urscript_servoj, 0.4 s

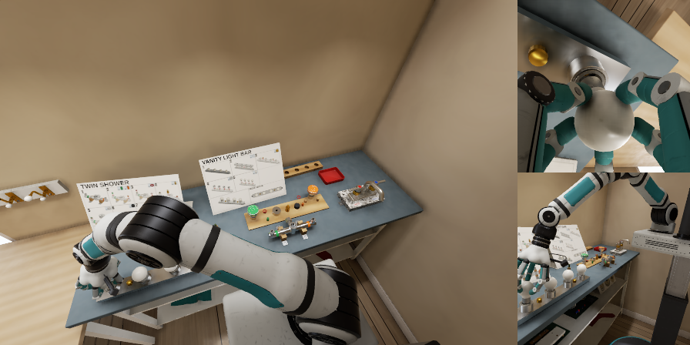R joints -59 56 78 22 29 -27, 392 641 112, 2 37 -93, 36 86 35, 44, tips 0 -30 146, 29 -9 146, 18 25 146, -17 24 146, -28 -9 146. Torso joints 863. Base. Camera 18 167 910, 66 -21 -72, -30 -95 0
servoj([-1.0299, 0.9727, 1.3554, 0.3779, 0.5017, -0.4683])
rq_move(184)
set_thumb([0.000, -0.030, 0.146])
set_index([0.029, -0.009, 0.146])
set_middle([0.018, 0.025, 0.146])
set_ring([-0.017, 0.024, 0.146])
set_little([-0.028, -0.009, 0.146])
set_torso([0.863])
set_base([0.000, 0.000, 0.0000])

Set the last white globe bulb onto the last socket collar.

servoj([-1.0302, 0.9909, 1.3511, 0.3880, 0.4885, -0.4796])
rq_move(207)
set_thumb([0.000, -0.021, 0.142])
set_index([0.017, -0.004, 0.140])
set_middle([0.011, 0.012, 0.140])
set_ring([-0.010, 0.015, 0.141])
set_little([-0.016, -0.005, 0.140])
set_base([0.000, 0.000, -0.0001])
